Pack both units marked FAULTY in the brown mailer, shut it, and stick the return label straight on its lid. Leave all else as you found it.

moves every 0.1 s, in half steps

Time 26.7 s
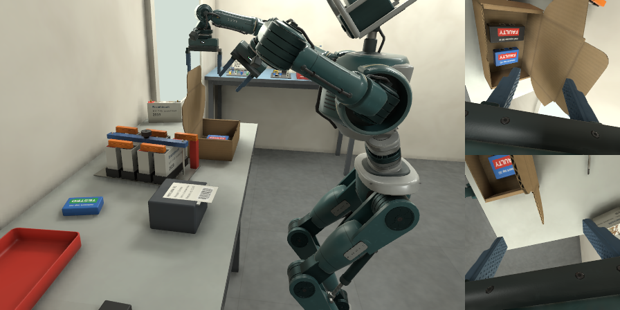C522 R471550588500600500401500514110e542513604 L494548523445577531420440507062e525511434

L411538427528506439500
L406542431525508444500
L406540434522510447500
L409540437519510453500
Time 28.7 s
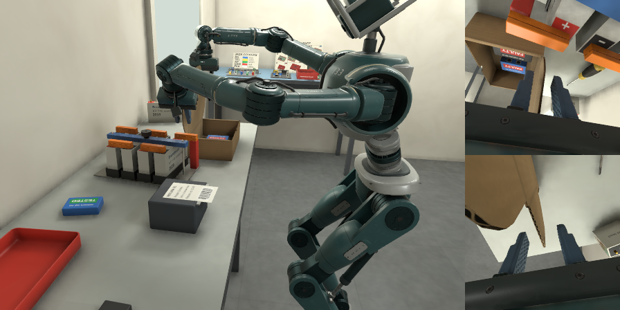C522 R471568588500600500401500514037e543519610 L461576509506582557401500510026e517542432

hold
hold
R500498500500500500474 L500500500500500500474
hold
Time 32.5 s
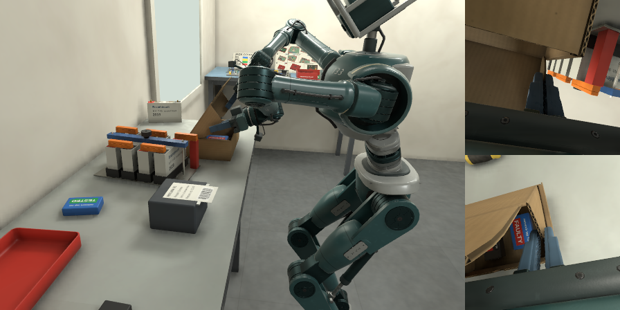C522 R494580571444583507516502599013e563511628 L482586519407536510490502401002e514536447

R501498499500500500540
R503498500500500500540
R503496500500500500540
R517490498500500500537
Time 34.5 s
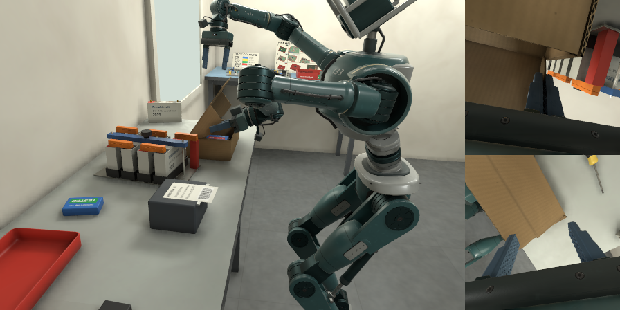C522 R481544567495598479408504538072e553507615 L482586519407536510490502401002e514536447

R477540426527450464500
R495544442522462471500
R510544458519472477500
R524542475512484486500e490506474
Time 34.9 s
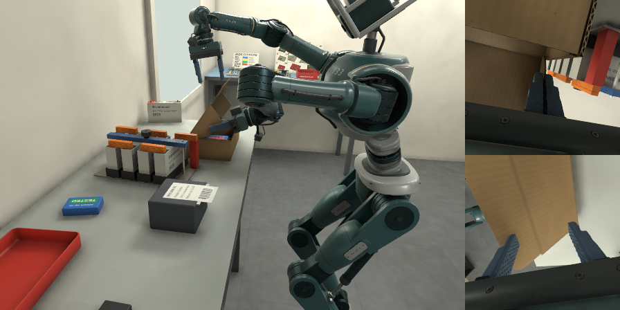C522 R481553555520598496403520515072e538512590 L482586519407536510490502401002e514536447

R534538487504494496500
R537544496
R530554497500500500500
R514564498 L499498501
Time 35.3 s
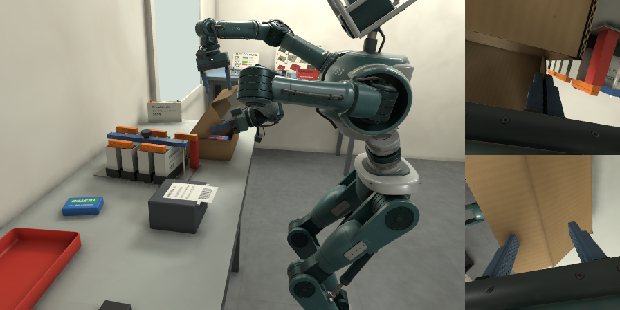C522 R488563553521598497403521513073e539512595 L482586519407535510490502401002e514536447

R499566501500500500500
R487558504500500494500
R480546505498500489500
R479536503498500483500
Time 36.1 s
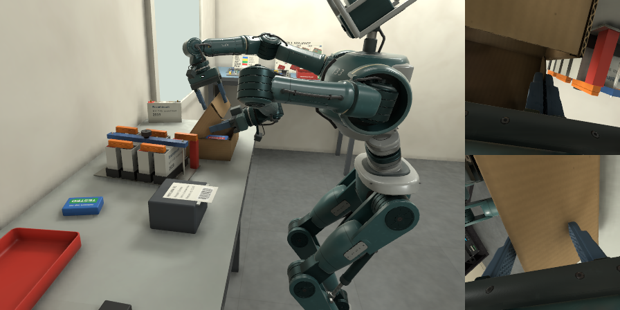C522 R484575554537593495408537512073e532524588 L482586519407536510490502401002e514536447

hold
hold
R500506500500500503500 L503500500500500500532
R503506500
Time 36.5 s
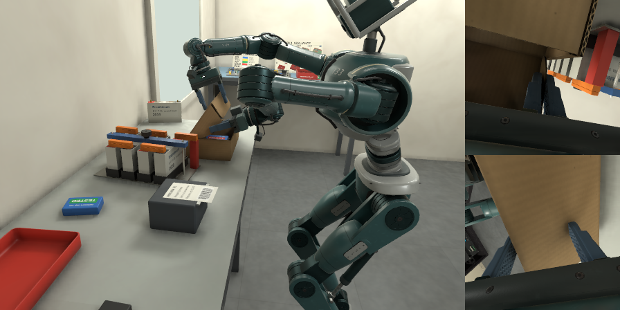C522 R485575554536593496408536512073e533523589 L482586519407536510490502401010e514536447

L504500499
R500504503 L507500499
L523500498e501486516
L540500496e502472526
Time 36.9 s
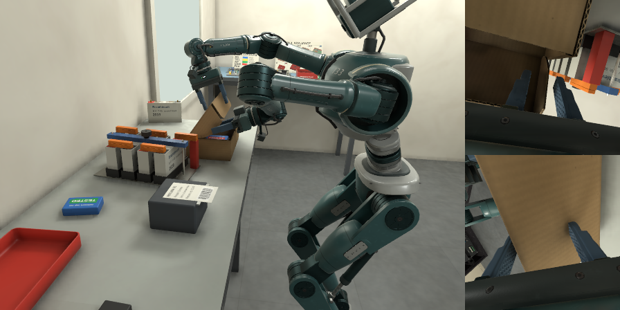C522 R485575554535593495407536512073e533523590 L485586519407536510490502401034e514535448

L547498489e503466524
L542498478e505468512
R501506501501500504500 L524492453499498499500e509470475
R504510502501500510500 L503484427497498494500e521468429
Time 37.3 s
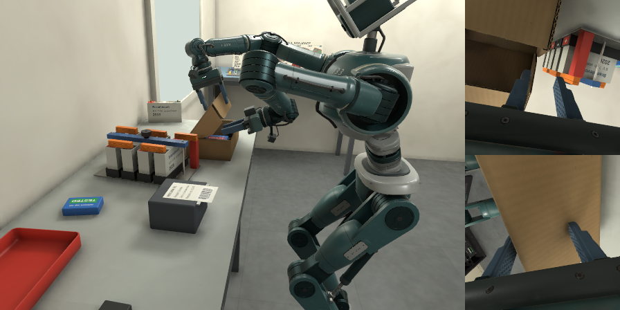C522 R485576554533594496407534512073e533522590 L493584511407537509491502400034e515528449

R508516500502500517500 L480472404489494483500
R511520500503500524500 L464462394483492472500
R517528501506500533500 L456460385477492469500
R518534499506500538500e536468554 L458464378473496473500
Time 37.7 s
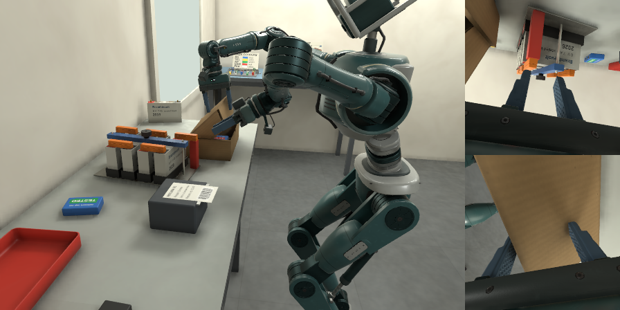C522 R488580553513599499402514513073e538518600 L485577487416554499495489401034e527519422

R518538499505500541500 L463472371470502479500
R517538501505500541500 L468480366467506482500e589528390
R511534500504500534500 L476490362461512487500e590560397
R507528502503500527500 L483496361458518493500e597582405
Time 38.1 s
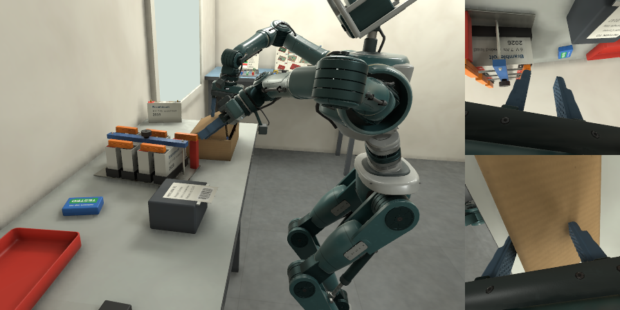C522 R491587553485599502402485513073e545512608 L479573458422561489485465407034e547524398

R504520502502500517500 L493506362453526500500e608596419
R503514500501500510500 L502516367447534505500e624600431
L517526378443542509500e646608446
R500504500500500500500 L532532397441548513500e658604471
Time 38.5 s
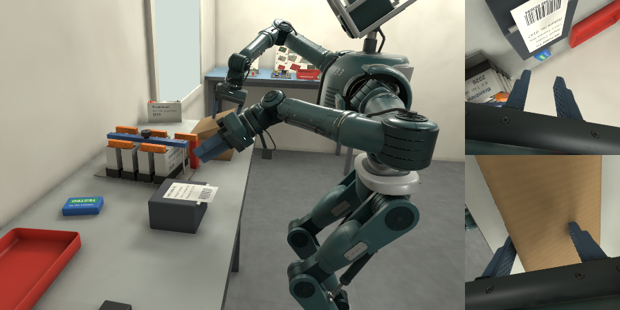C522 R492589553477597503403477512073e546511609 L481577431416553489466433434034e574545383

L546538420441552516500e664592495
L556542440441554516500e664572515
L562544467446554518500e649542528
L564544484450552519500
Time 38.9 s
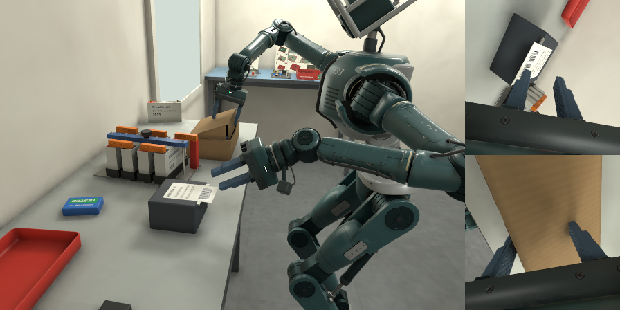C522 R492589553477597503403477512073e546511609 L493586420408540504460410482034e608560385

L555534495460542515500e590486526
L540522502471530510500e555484518
L520512504486516505500e524488508
Le506498503
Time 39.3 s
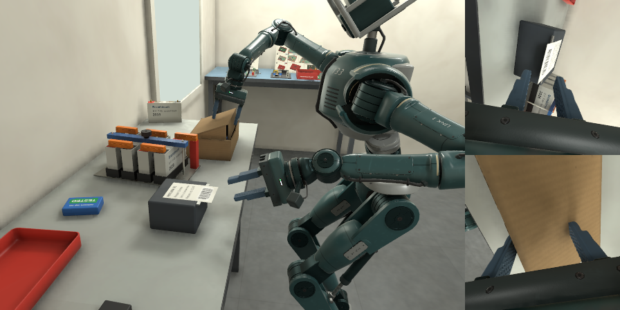C522 R492589553477597503403477512073e546511609 L501590420408535515465406506034e622558389

hold
hold
R508504500500500494525 L479506501
R516508499499500487500 L459514503e458534490
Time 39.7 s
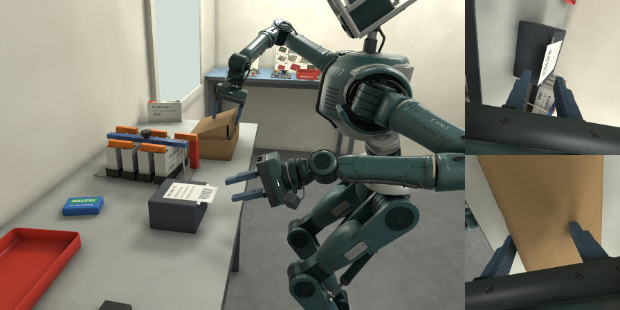C522 R493589553479598503403479512080e546511609 L498591420408536514465407506034e620559388

R518510499498500483500 L453512505e452536490
R516512499496500481500 L459506505
R510512499498500480500 L464502506
R506514500498500477500 L469502504
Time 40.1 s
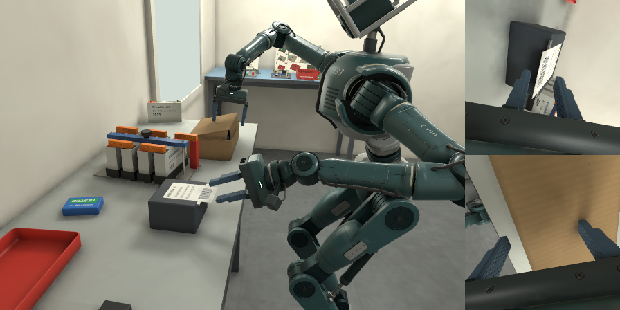C522 R496591552492600501401492512098e545514609 L489592421408536515465407505034e610564386

R503514500498500480500 L481502504
R503514500498500480500 L493500501
R500514500498500483500
R500514500498500486500
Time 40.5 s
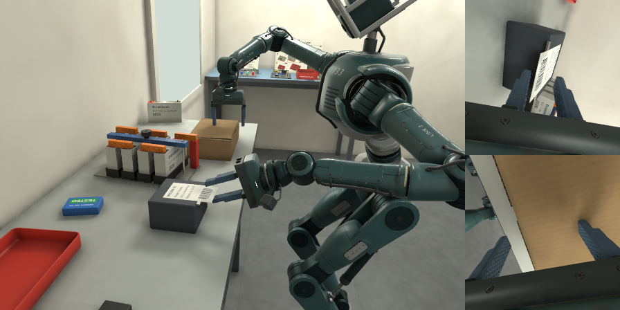C522 R496593552504600500401504512098e542517608 L487592421408536514465407505034e607564385

R500510500
hold
R500506500500500497500
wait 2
L500500500500500500466
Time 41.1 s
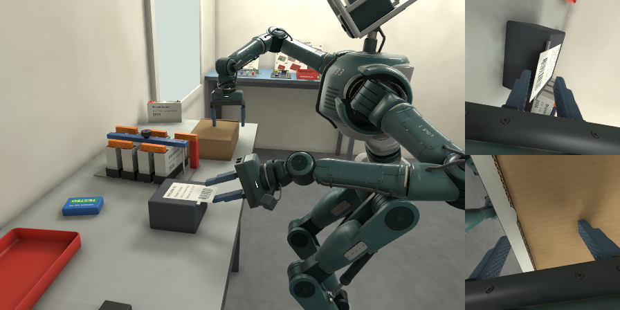C522 R496593552505600500401505512098e541518607 L488592421408536515465407505034e607564385

hold
hold
hold
hold
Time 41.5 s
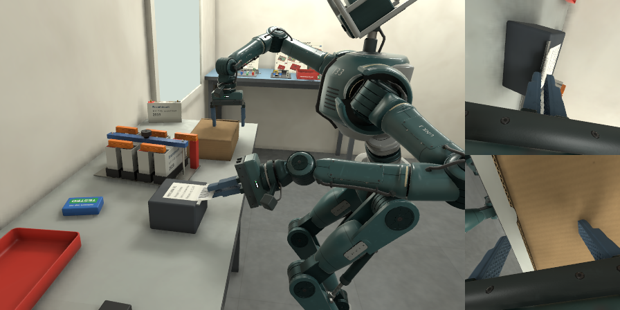C522 R496593552505600500401505512098e541518607 L488592421408535515465407505002e608564385

hold
hold
hold
R499482501 L500488500
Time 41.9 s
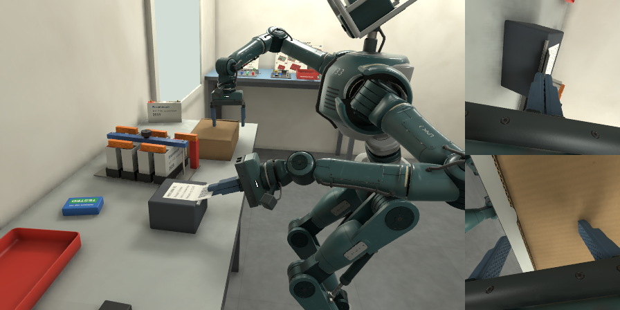C522 R496593552505600500401505512098e541518607 L488591421407535515466406505000e608565386

R493460504 L500468500
R474438516500500503500 L500450500
R455430528501500507500e510474496 L501444499
R436426540501500510500e507476493 L499438501
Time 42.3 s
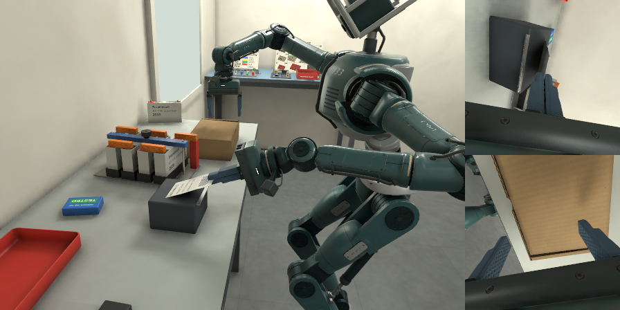C522 R491582556504600500401504512098e543515607 L488582421408536515465407505000e608559384

R427428545501500510500e502486490 L494436505501500499500
R442444537501500507500e498494489 L481440520504498496500
R459462527501500507500e499494490 L464444541510498493500
R478480515 L452440566513498491500
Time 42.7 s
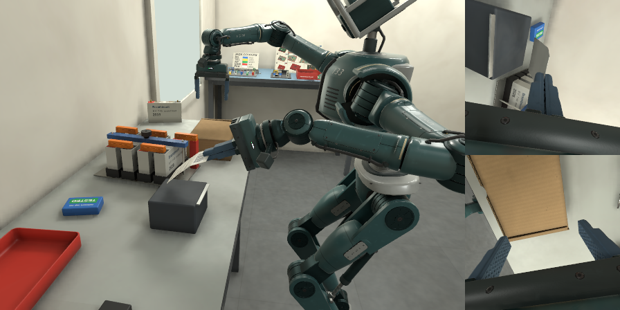C522 R479570564498600500401498512098e543512605 L484569426409538515462408501000e600555382

L451436586515496489500
L461438602513496491500
L472444614510496493500
L484452621509498495500
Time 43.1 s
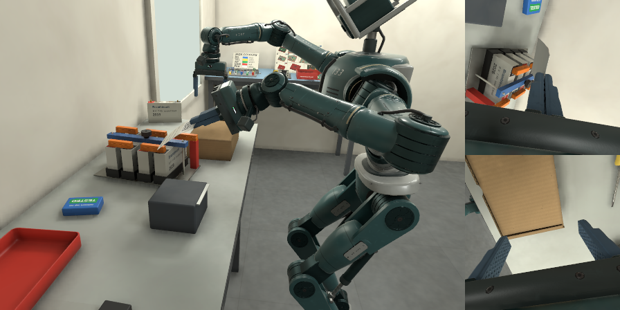C522 R478569564497600500401497512098e543512605 L475556447411543517455411492000e574545383

L491462626507500496500e385436541
L499474626e390432555
L506480628e391432571
L513490629499498501500e392444584
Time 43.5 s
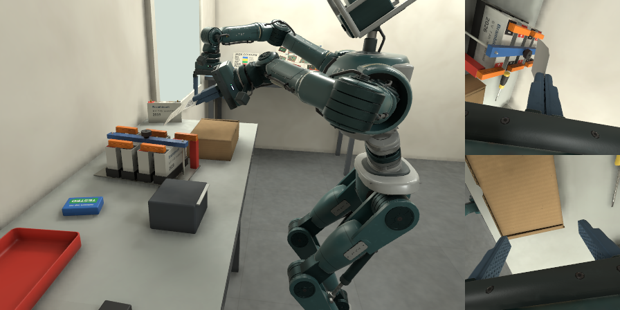C522 R478569564497600500401497512098e543512605 L475550474412544518454412489000e549530394

L516500629e397448601
L521510628497500503500e406456614
L523518628496502504500e414464625
L526528626493502504500e424478636
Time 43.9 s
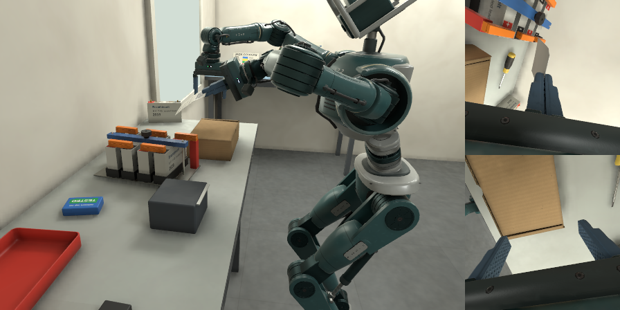C522 R478569564497600500401497512098e543512605 L479552502411543516455411491000e529521418

L528536621491502505500e438488642
L529544620490502507500e450498650
L531552616490502507500
L533558609488502508500
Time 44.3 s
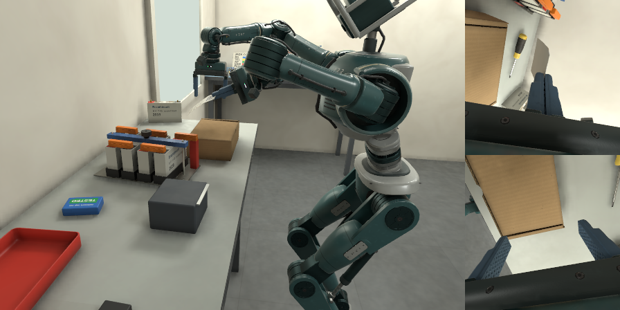C522 R478569564497600500401497512098e543512605 L485561528410540514459409497000e517520449

L530560597488502508500
L524550576491502505500e503510603
L516536550494502503500e513492573
L508518523e510488534
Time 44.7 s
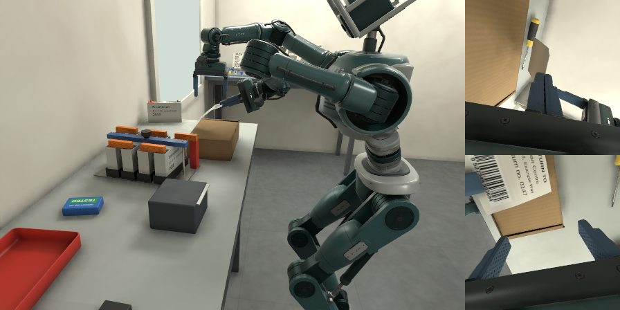C522 R478569564497600500401497512098e543512605 L490571544408537512463407504000e517523472

L503506506
L500500500500500500500
hold
R500502497500500500460 L500504500
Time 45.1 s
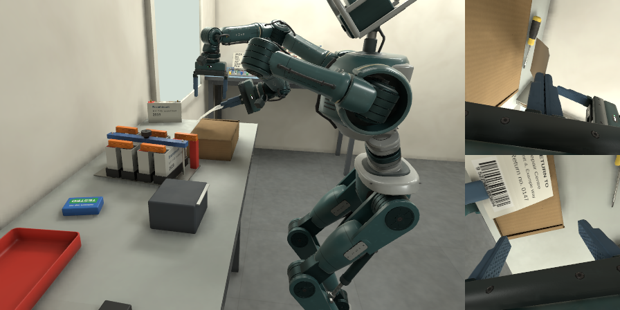C522 R478569564497600500401497512098e543512605 L490572545408537512463407504000e518522474

R498508486500500500460 L504520499
R497516473500500500460 L507540499
R496522457500500500460 L509548498
R496528449500500500460 L510542499e502510520
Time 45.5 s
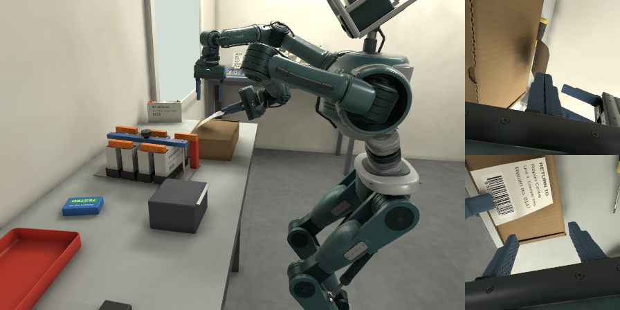C522 R477572559497600500401497512068e541513602 L491579545408537511463407504000e517526476

R495532445500500500460 L513540499e507496526
R495534450500500500460 L513534499e505500520
R496540460 L511534498
R497546473 L509530498
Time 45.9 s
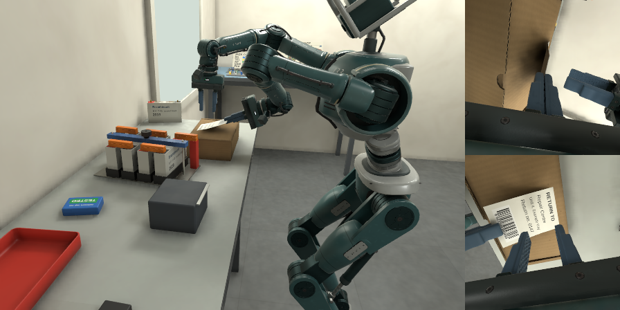C522 R477579548497600501401497512032e537516595 L494587545408537512463407504000e518527480

R499548484 L506518500
R500548494
R500542500
R500538500
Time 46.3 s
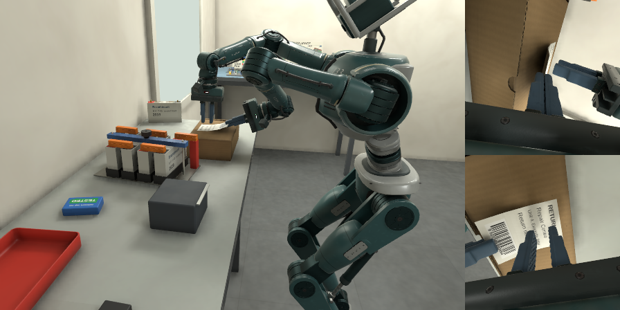C522 R476590546497600501401497512019e535521594 L495589545408537512463407504000e518529481

R500528500
R500522500 L500500500
R501510501
hold
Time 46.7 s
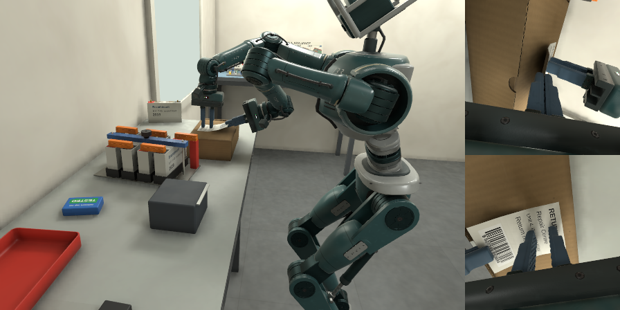C522 R476593546497600500401497512019e534523594 L495590545408537512463407505000e518529481

hold
L500498500500500500514
hold
hold
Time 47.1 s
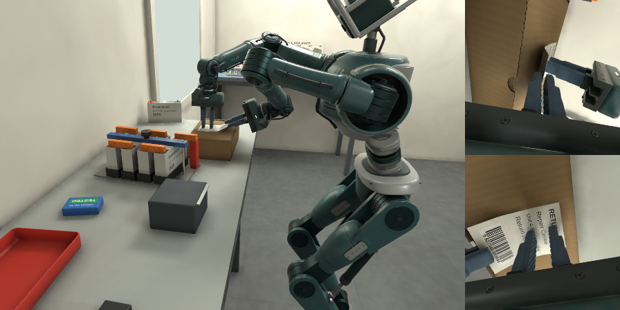C522 R477594546498600500401497512019e534523594 L494589545408538512463407504010e517529481

R499504501
hold
hold
hold
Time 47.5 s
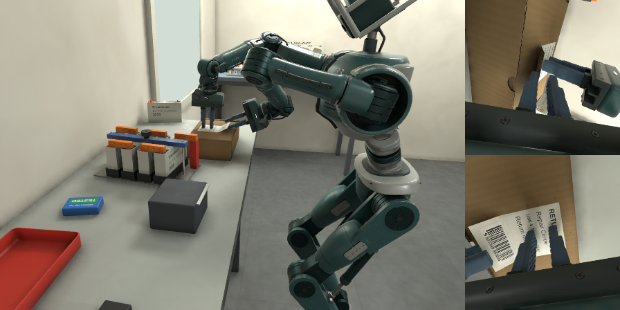C522 R477594546497600500401497512019e534523594 L495589545408537512463407504014e518529481

L517500498
L534494496
L534478493e510472507
R499502501 L523464487499500499500e514450501
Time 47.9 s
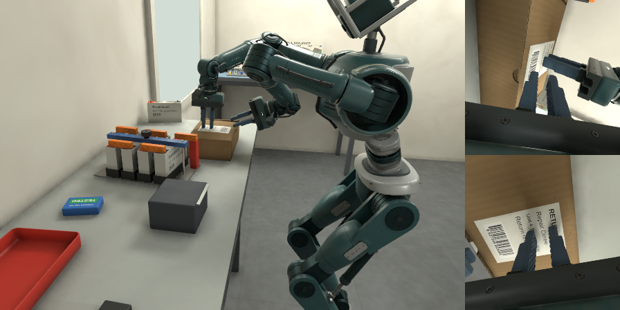C522 R477594546497600500401497512019e534523594 L501586543408538512463407505014e519526482

R499492501 L506464465498500491500e506448465
R503478500 L487472439499500484500e495458421
R519464496 L472474408498500477500
R538462494 L465472388495500472500
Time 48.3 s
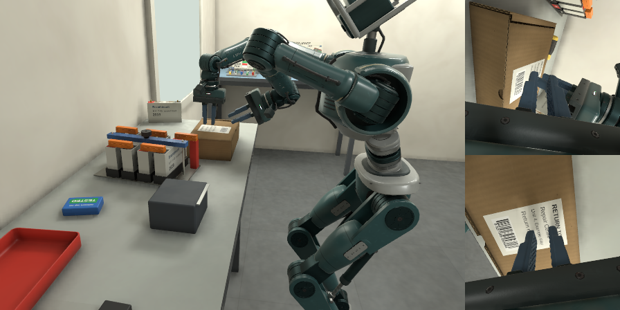C522 R479589546497600500401497512019e535521595 L498580528414549511451413506014e519516467

R555478492e522466523 L464468381496498469500e515482322
R563500491e522472523 L466470387497498470500e532494331
R547522495 L474478413498500477500e537496375
R526534498 L483484440498500486500
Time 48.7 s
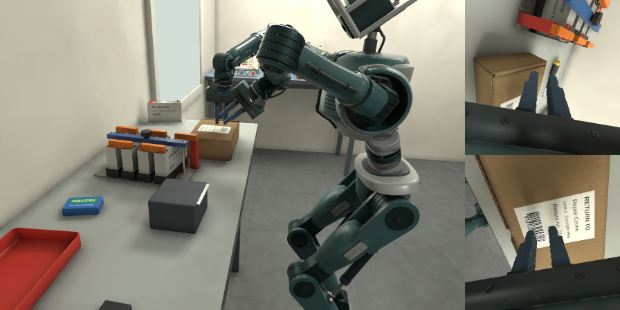C522 R490590545497600501401497512019e539515600 L491574507425565510435424508014e524513433

R510536499 L491494470498500491500
R503530500 L496498490
R500516500
hold
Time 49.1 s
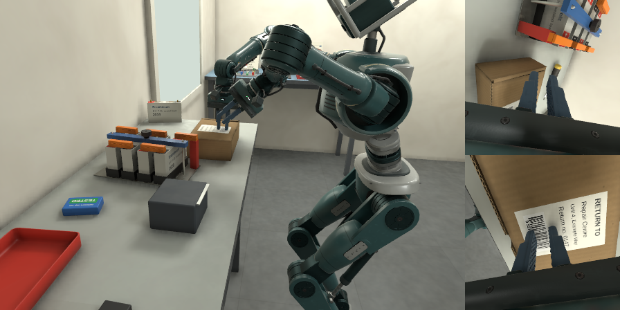C522 R491594544497600500401497512019e538517600 L491573505426567510434426509014e527513428

hold
hold
hold
R500490500500500500540 L499500499500500500540
R500474500500500500540 L499500499500500500540
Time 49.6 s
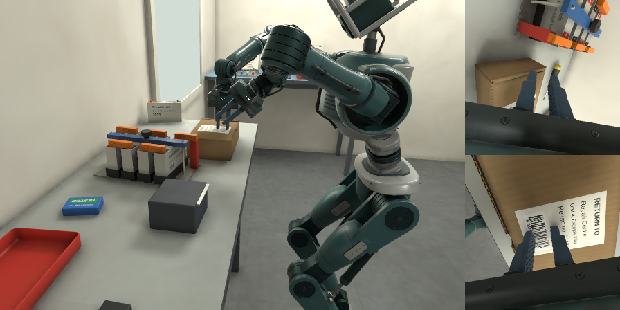C522 R491593545497600500401497512029e539517600 L490573504426567510433426509023e527513428

R497456503500500500540 L500500500500500500540
R494448508500500500540 L501500501500500500540
R482444528500500500538 L500500500500500500540
R470438547 L500500500500500500534
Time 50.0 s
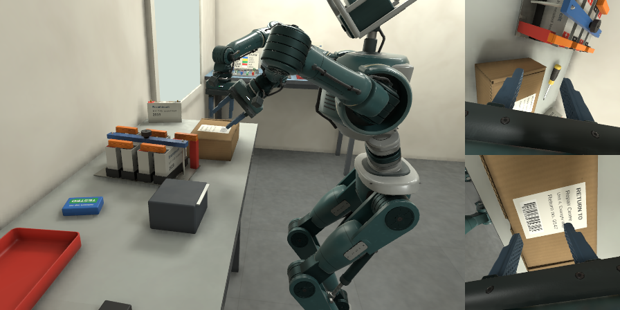C522 R488581548497600500401496512065e541513602 L491573504426567510434426509059e527513428

R459438565
R453442573
R459454562
R473470541
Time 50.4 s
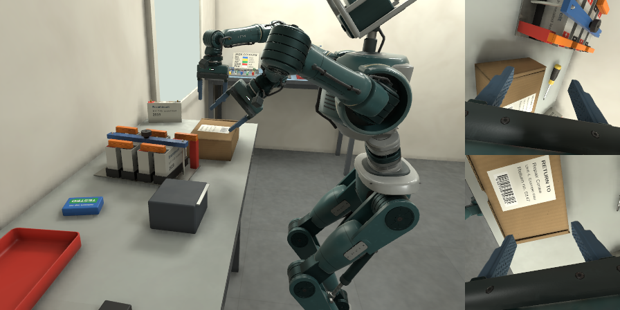C522 R479570562497600500401497512080e543513605 L491573505426567510434426509079e527513428

R486484521
hold
hold
hold
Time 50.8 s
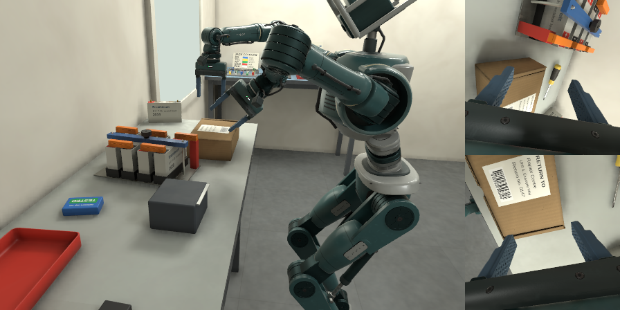C522 R478569564497600500401497512080e543512605 L491573504426567510434426509079e527513428

hold
hold
hold
hold
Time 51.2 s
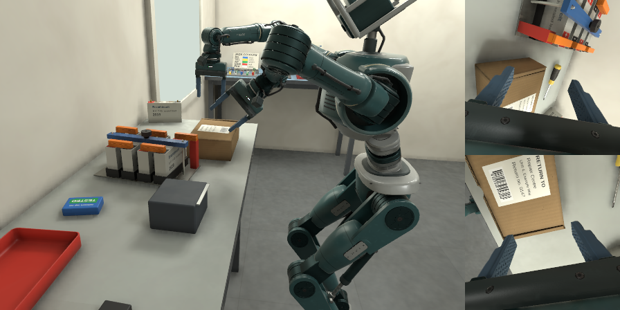C522 R478569564497600500401497512080e543512605 L491573504426567510434426509079e527513428

hold
